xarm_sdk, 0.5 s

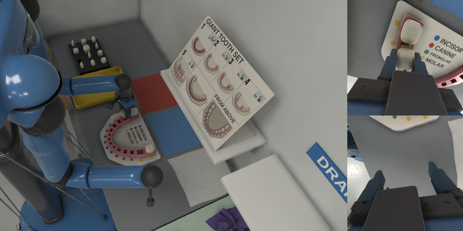R 340 -264 139, 2 36 -93, 100 -5 0, 94. L 376 122 81, 0 0 -100, 30 -95 0, 35. Base. Camera 163 -695 1252, 30 50 -81, 92 -38 10
right.set_servo_cartesian([339.8, -263.6, 138.5, -180.0, -21.0, 86.9])
right.set_gripper_position(850)
left.set_servo_cartesian([375.7, 121.8, 80.7, -179.9, 0.0, 17.5])
left.set_gripper_position(313)
base.move(0.0, 0.0, 0.0)

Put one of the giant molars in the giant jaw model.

right.set_servo_cartesian([339.7, -263.7, 138.5, -180.0, -21.1, 86.9])
left.set_servo_cartesian([375.4, 122.2, 69.2, -179.8, 0.0, 17.0])
left.set_gripper_position(0)
base.move(0.1, 0.1, 0.0)
